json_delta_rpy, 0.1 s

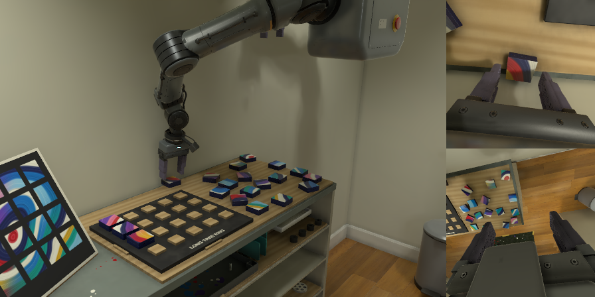R 407 -157 508, 0 0 -100, 0 -100 0, 94. L 478 303 55, 17 -2 -98, 11 99 0, 64. Base. Camera -545 1195 577, 63 -71 -31, -75 -66 1

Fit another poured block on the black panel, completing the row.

{"left": {"position": {"x": 0.4, "y": 0.2, "z": -8.4}}}
